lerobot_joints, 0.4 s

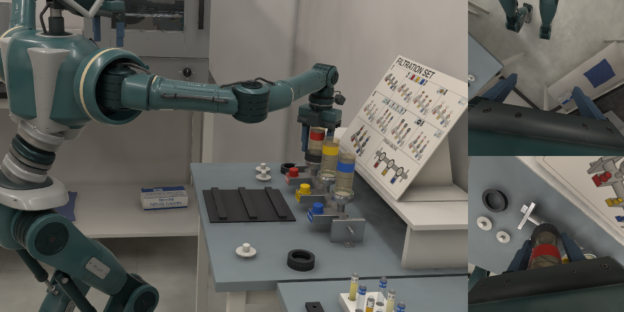R joints 86 55 -79 60 -96 96 -5, 544 -462 888, 0 0 -100, 18 -98 0, 58. L joints 145 48 -103 115 -46 101 -113, 308 184 1120, 0 0 -100, 0 100 0, 110. Torso joints 306. Base. Camera -724 -1324 1391, 69 64 -33, 69 -72 5
{"right_j1.pos": 85.7, "right_j2.pos": 54.5, "right_j3.pos": -78.9, "right_j4.pos": 60.4, "right_j5.pos": -95.9, "right_j6.pos": 95.7, "right_j7.pos": -4.9, "right_grip.pos": 53, "left_j1.pos": 144.5, "left_j2.pos": 48.4, "left_j3.pos": -102.9, "left_j4.pos": 115.3, "left_j5.pos": -45.6, "left_j6.pos": 100.9, "left_j7.pos": -112.9, "left_grip.pos": 100, "t1.pos": 305.7, "forward.pos": 0.0, "left.pos": 0.0, "turn_left.pos": 0.0}

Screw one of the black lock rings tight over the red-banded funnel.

{"right_j1.pos": 84.7, "right_j2.pos": 54.5, "right_j3.pos": -76.9, "right_j4.pos": 60.4, "right_j5.pos": -96.8, "right_j6.pos": 96.2, "right_j7.pos": 46.9, "right_grip.pos": 50, "left_j1.pos": 144.5, "left_j2.pos": 48.4, "left_j3.pos": -102.9, "left_j4.pos": 115.3, "left_j5.pos": -45.7, "left_j6.pos": 100.9, "left_j7.pos": -112.9, "left_grip.pos": 100, "t1.pos": 305.8, "forward.pos": -0.1, "left.pos": 0.1, "turn_left.pos": 0.0}
